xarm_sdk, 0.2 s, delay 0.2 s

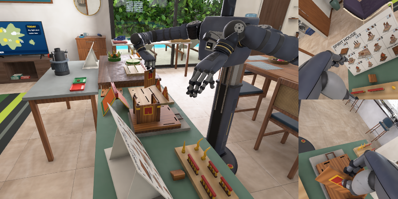R 440 -212 290, -2 4 -100, -27 96 5, 1, tips 14 37 124, 24 52 126, 5 54 125, -10 43 56, -22 42 51. L 550 320 382, 0 0 -100, -100 0 0, 96, tips 15 12 123, 21 -106 124, 4 -106 125, -13 -107 122, -28 -104 102. Base. Camera 1028 725 632, -47 -76 -44, -85 52 1
right.set_servo_cartesian([440.3, -211.9, 290.5, 177.4, -0.3, -164.4])
right.set_gripper_position(6)
right.move_thumb(14.4, 37.4, 124.2)
right.move_index(23.7, 52.3, 125.5)
right.move_middle(5.4, 53.6, 124.8)
right.move_ring(-9.8, 43.1, 55.6)
right.move_little(-21.6, 41.6, 51.0)
left.set_servo_cartesian([549.7, 319.6, 382.3, 180.0, 0.0, -90.0])
left.set_gripper_position(850)
left.move_thumb(15.1, 12.0, 123.1)
left.move_index(21.1, -105.7, 124.2)
left.move_middle(4.0, -106.2, 125.3)
left.move_ring(-12.5, -106.9, 121.6)
left.move_little(-28.1, -104.4, 102.2)
base.move(0.0, 0.0, 0.0)

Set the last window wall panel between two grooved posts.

right.set_servo_cartesian([483.8, -175.7, 305.1, 177.2, -0.1, -182.4])
right.set_gripper_position(0)
right.move_thumb(17.1, 57.6, 116.0)
right.move_index(20.5, 41.2, 120.8)
right.move_middle(5.4, 45.3, 120.2)
right.move_ring(-9.9, 43.4, 55.4)
right.move_little(-21.2, 41.6, 51.0)
left.set_servo_cartesian([549.6, 319.7, 382.3, 180.0, 0.0, -90.0])
base.move(-0.1, -0.1, 0.0)
